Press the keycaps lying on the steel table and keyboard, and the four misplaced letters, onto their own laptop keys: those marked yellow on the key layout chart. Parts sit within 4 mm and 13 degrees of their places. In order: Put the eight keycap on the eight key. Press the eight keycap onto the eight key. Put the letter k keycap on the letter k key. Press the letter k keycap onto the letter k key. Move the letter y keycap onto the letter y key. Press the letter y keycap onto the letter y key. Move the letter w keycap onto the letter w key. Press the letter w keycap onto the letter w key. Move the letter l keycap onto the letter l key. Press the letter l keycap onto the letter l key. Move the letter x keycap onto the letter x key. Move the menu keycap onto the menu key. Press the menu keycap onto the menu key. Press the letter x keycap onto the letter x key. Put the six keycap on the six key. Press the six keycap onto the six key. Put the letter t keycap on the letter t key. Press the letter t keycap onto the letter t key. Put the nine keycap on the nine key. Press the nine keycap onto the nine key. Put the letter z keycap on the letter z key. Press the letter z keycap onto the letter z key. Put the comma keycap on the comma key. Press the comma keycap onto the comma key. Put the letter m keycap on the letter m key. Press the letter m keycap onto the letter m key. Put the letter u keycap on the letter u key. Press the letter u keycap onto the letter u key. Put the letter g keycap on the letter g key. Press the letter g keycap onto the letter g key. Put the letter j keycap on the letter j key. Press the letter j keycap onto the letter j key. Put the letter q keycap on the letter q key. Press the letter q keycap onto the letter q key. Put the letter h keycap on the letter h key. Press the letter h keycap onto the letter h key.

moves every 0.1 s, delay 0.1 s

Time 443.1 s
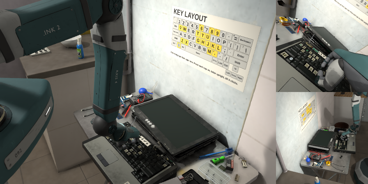C531 R492663415493599510579499561006t518531606i518560608m507544568e478523395

R509503496500502499500
hold
hold
hold
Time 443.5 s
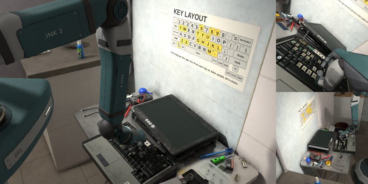C531 R496665414494599510581498559006t518531606i518560608m507543568e482525392

hold
hold
R499503498499499500500
R499506497498498499500
R500506498
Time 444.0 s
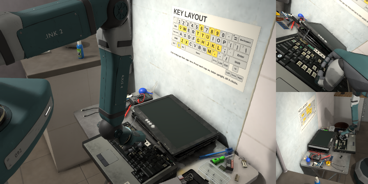C531 R496666413495599509580499560006t518531606i518560608m507544568e482526392

R500504500
R500502500
R500501500
hold
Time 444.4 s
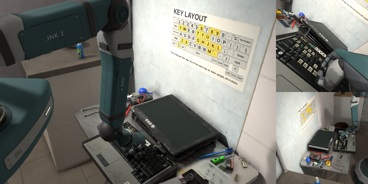C531 R496667413495600509580499560006t518531606i518560608m507544568e482527392

hold
hold
R499500500500500500500
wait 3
Rt500500499i500499500
Rt501500500i500499500
Rt500498500i500502500
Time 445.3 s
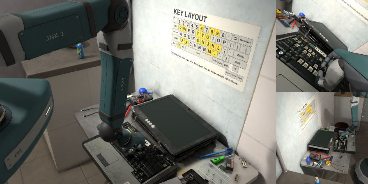C531 R496667413495599509580499560006t518531606i518560608m507544568e482528393

Rt500495502i500505500
Rt499494501i499508500m500500502
Rt499497500i499506500m500500504
Rt499499499m500500505
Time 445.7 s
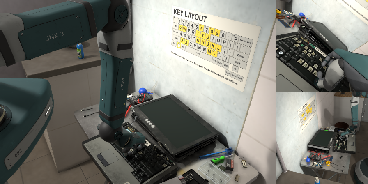C531 R496667413495599509580499560013t518526607i518566608m507543569e482528393

hold
Rm500500503
hold
R500498500
R500494500
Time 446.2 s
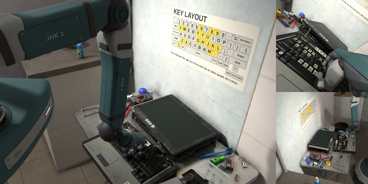C531 R496667413495599509580499560014t517526606i517568608m507543574e482528393

R497493498498501502500
R492496494496501506500
R492499493495501506500
R496500496
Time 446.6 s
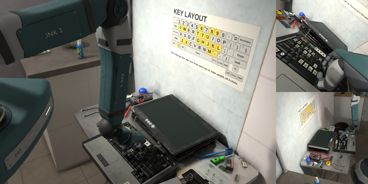C531 R494665412491599506580504560014t517526606i517568608m507543574e481524392

hold
hold
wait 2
R498503500
R496506500500500501500
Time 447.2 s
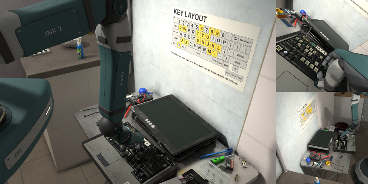C531 R493665411488599504580507559014t517526606i517568608m507543574e481523392

R497505500
R499503499
hold
R500501500
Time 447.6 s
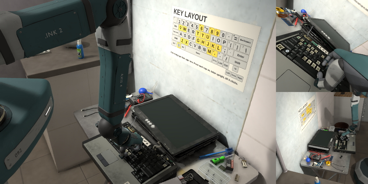C531 R492667411488599503580508559014t517526606i517568608m507543574e481525393

R500501500
R500501500
R500501500
hold
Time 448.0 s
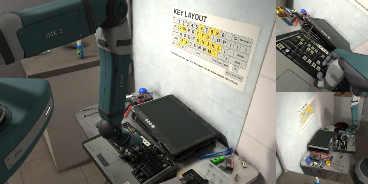C531 R492667411488599504580508559014t517526606i517568608m507543574e481525393

hold
R500499500
R500496500
R502494500
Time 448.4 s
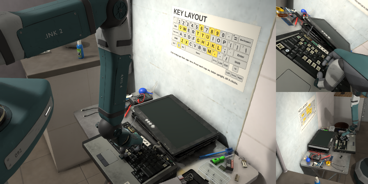C531 R492667411488599504580508559014t517526606i517568608m507543574e481525393

R504494501500501500500
hold
R502499500
hold
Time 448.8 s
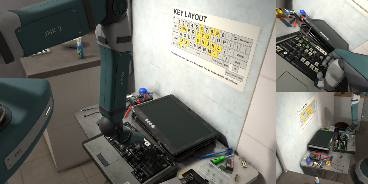C531 R493665411488599504581508559014t517526606i517568608m507543574e481523392

hold
hold
R490494516504499500500
R480489532507499500500
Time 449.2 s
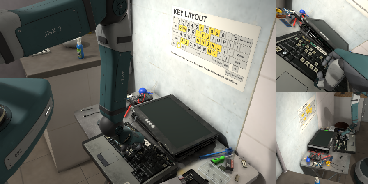C531 R493665412488599504581507559014t517526606i517568608m507543574e481523392

R475492539509499501500
R474498540509499502500
R474500540509499503500
R474500540510499503500
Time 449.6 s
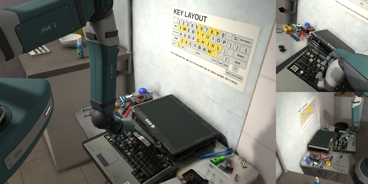C531 R482662429485597517579501561014t517526606i517568608m507543574e472523400

R473500540510499504500
R473501540510500504500
R474501540510500505500
R474502540509500505500
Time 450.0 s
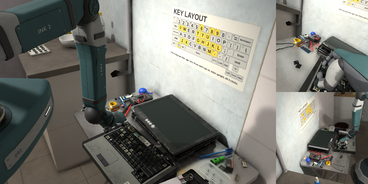C531 R471662447480593531579497561014t517526606i517568608m507543574e461527408

R475509538509500505500
R478516533508500505500
R486511520505500503500
R495504506
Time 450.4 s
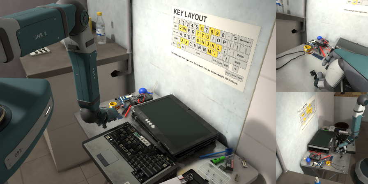C531 R461667463473587541579496561014t517526606i517568608m507543574e452535413

hold
hold
R500500500
hold
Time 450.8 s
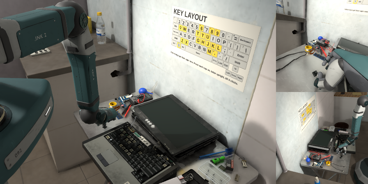C531 R461667464473587542579495561014t517526606i517568608m507543574e451537413

hold
R497507504502501502500
R494514507504502503500
R494515507504501503500
R495513505503501502500
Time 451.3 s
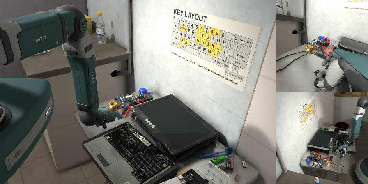C531 R460670466471585545580495560014t517526606i517568608m507543574e450541414

R497511502
R500508500
hold
hold
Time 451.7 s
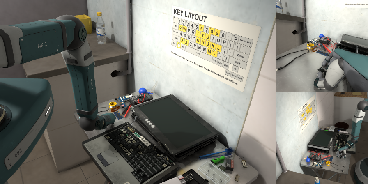C531 R458675467470583547581495559014t518526606i517568608m507543574e449547414

hold
Rt500504501i501495500
hold
Ri501495500
Rt499503500i500495500
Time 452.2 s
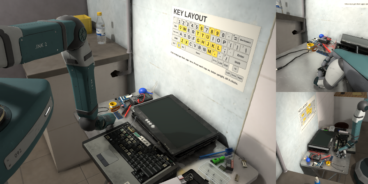C531 R458675467470583547581495559009t519529606i518564608m507543574e449547414

Ri500495500
Rt499498500i500499500
R500502500t499499499i501498498m500500499
Rt499501499i501498498m500500497
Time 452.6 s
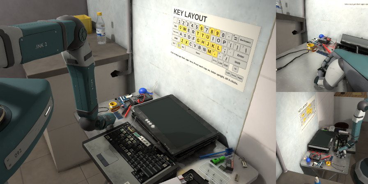C531 R458675467470583548581495559008t519530606i518561608m507543574e449547414

Rt499502500i501497499
Rm500500497
Rm500500497
R500501500i500497499m500500497
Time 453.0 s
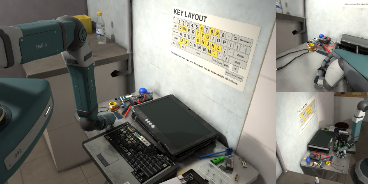C531 R458675467470583548581495559007t519531606i519561608m507543571e449547414

Rm500500497
hold
R500501501498498498500
R499501502493494495500
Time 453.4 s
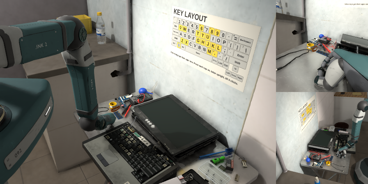C531 R458675467471583547581495559006t519531606i518561607m507543568e449547414

R499501502490490493500m500501499
R499501502489489492500
R499501502490489492500t499502500i500497500
R498501503491488492500
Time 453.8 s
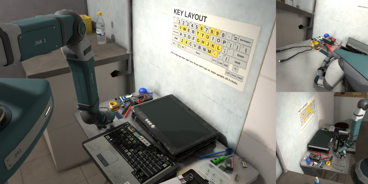C531 R458675467474592531571496570006t519531606i518560607m507544567e449543414

R498501503491487492500
R499502503491487492500
R499501502494490494500t499502499i500498500
R500501501497495497500
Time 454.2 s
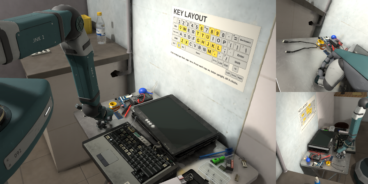C531 R458675468482597515557498582004t519532606i519557606m507544566e448540415

Ri500498500
Rt499502500
hold
Rt499500501i500500501
Rt499496502i499505501m500499503
Rt499494502i499510501m500499504
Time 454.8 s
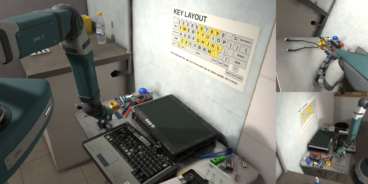C531 R458675468483598513555498583001t519534605i519556606m507544566e448539415

R500502500t498493501i498512501m500500503
Rt499493501i499510501m500500502
Rt499495500i499508502m500500505
Rt499496501i500502501
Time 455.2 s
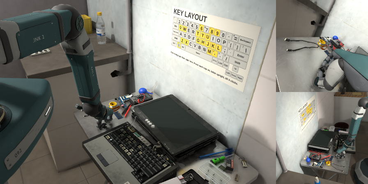C531 R458675468483598513555498583012t518528606i517567607m507544570e448539415

Rt499497501
Ri500499500
Rt500502500i500497499m500500498
Rt500503500m500500497
Rt500501500i500499500m499500500
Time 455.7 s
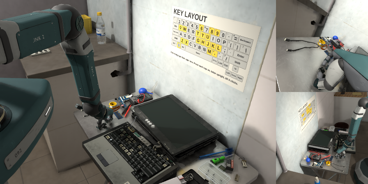C531 R458675468483598513555499583015t517526606i517568608m507543574e448539415

Ri500501500
Rt500499501m500500502
Ri500501500
R501501499t500504501i500495500
R502501498i500495500
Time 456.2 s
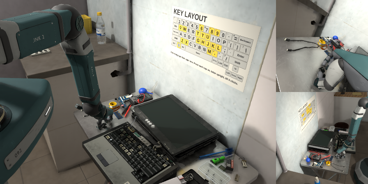C531 R458675468483598513555499583014t517527606i517568607m506543574e448539415

R503501498500501500500
Rt500503500i501495500
Ri501495500
Rt499498500
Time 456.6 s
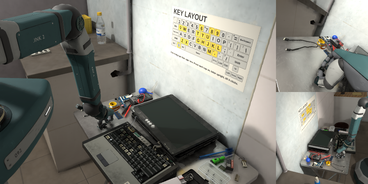C531 R459675467483598513556499583006t518531606i518562608m506543574e448539414

Ri500499500
Rt500501500i500498499m500500499
R500501500t500502500m500500497
R500500503i500498499
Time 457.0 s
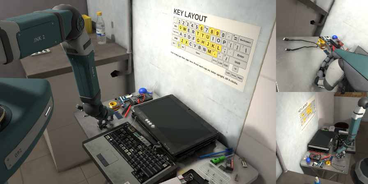C531 R459675467483598513556499583006t518530606i518560608m507543574e448539414

R500501505t500502499i501497498m500500497
R500501503m500500497
Rm500500497
Ri500496499m500500497
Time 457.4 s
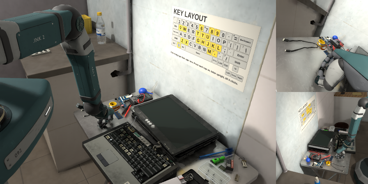C531 R459675469482598513556499583005t518532606i519560608m507544570e448540415

hold
Rt500501500i500498500
Rt500500499i501500500m500500501
Rt500498501i500502500
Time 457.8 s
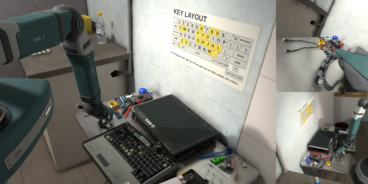C531 R459675469483598513556499583005t518532606i518560608m507543568e448540415

Rt500495500i500505499
Rt499493501i499508500m500500502
Rt499493501m500500504
Rt499494501i499503500m500500504
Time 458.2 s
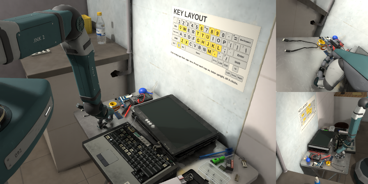C531 R459675469482598513556499583013t518527606i518566608m507543570e448540415

Rm500500503
Rt499496501m500500502
hold
Rt499498501
Rt499499501
Rt499500500
hold
Rt499500501
R501500499501501500500t499501501
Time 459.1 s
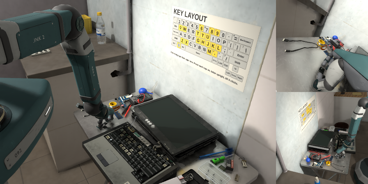C531 R459675469482598513556499583017t517523606i517568608m507543574e448540415

R502499498502503501500
R502499498502504502500
hold
hold
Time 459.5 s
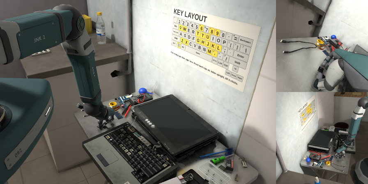C531 R459675468481597516559498581016t516524607i517568608m507543574e449540414

Rt501505500i500495500
hold
hold
Rt501503499i501495500
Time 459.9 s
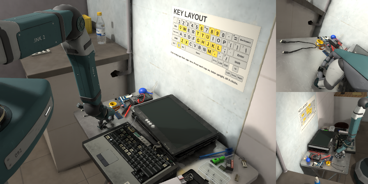C531 R459675468481597516559498581010t517528607i518564608m507543574e449540414

Ri501495500
Rt500502500i500495500
Rt500503500i500495500
Rt500504500i501495500
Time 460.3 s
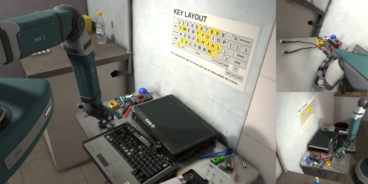C531 R459675468481597516559498581005t518531606i518559608m507543574e449540414

Rt500500499i500499499
Rt500501499i500498498m500500498
Rt500500499i500498498m500500497
R500502500t500502500i501497499m500500497
Rm500500497
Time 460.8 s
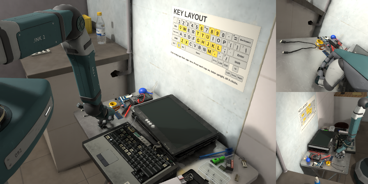C531 R459675468481597516559498581004t518532606i518558608m507543572e449539414

Rm500500497
R500503500
hold
hold
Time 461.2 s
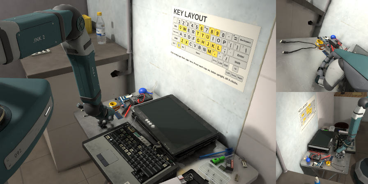C531 R459674468481597516559498581003t518533606i519558608m507543568e449540414

hold
R500502500
R500500500
R500495500
R500485500
R500478500t500502499i500498499
R500485500t500505501i500496501m499500506
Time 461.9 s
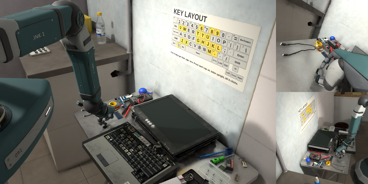C531 R459670468481597516559498581001t518534606i519555607m507543568e449536414

hold
Rt500504501i500497501m500500505
Rt500504500
R500500499t500496500i499508500
R506499495501503501500t499488499i498516499
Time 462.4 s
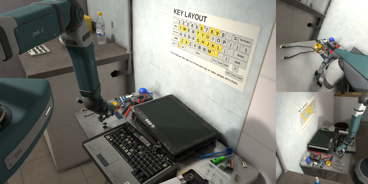C531 R459668468481597516559498581000t518539607i519552608m506543574e449533414

R511498491502505502500t499487500
R508498493501504501500
Rt500496500
hold
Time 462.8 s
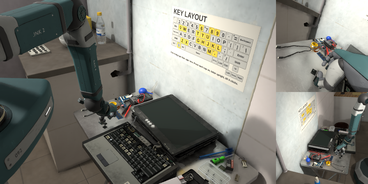C531 R462667466480596518563498578013t517527607i517567607m507543574e451532413

hold
hold
R497506501505505503500
R494511503509510507500
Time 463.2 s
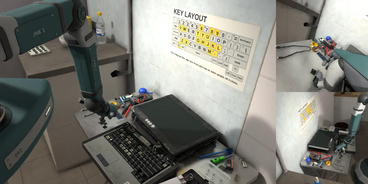C531 R462667466480596520564498577015t517526606i517568607m507543574e451532413

R492513504511511509500
R493514503510510509500
R496513501506506506500
R498511500503502502500
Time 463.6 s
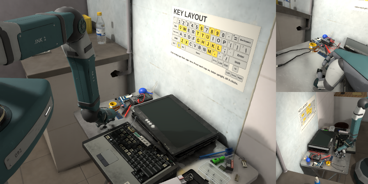C531 R459673468473589536575496566015t517526606i517568607m507543574e449541414

R500506500
R500502499500500500500
hold
R500502500
Rt499504501i500495500
Rt500504501
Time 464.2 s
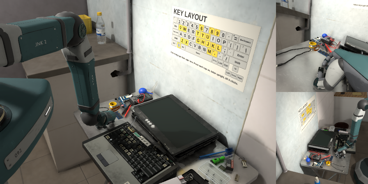C531 R459675468472588538576496565014t518526605i517568607m507543574e449544414

R501502500
Ri500495500
Rt499502500
Ri501495500
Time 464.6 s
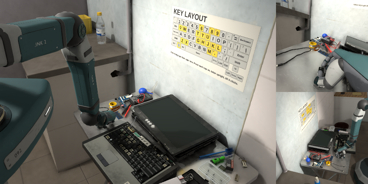C531 R459675468472588538576496565008t519530606i518563608m507543574e449544414

Rt499503500i501495500
Rt499500500i500499499
Rt499501500i500498498m500500497
hold
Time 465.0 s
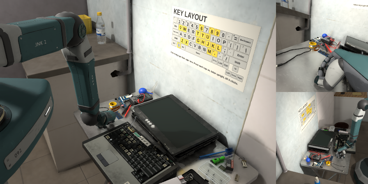C531 R459675468472588538576496565006t519531606i518560609m507543574e449544414

Rm500500497
Rm500500497
hold
Rm500500497
R500501500499499499500
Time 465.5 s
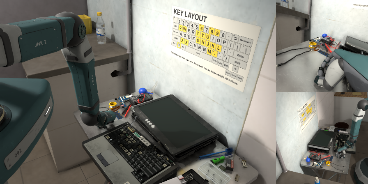C531 R459675468472588538576496565006t519531606i518560608m507543569e449544414

R499501502496495496500
R498501504492491494500m500501498
R498501505491489492500
R498501505491487491500
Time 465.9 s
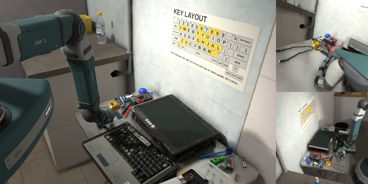C531 R458675469475592529570497572006t518531605i518561608m507544567e449543414

R498501505491487491500
R498501505492488492500
R498501504496492495500
hold
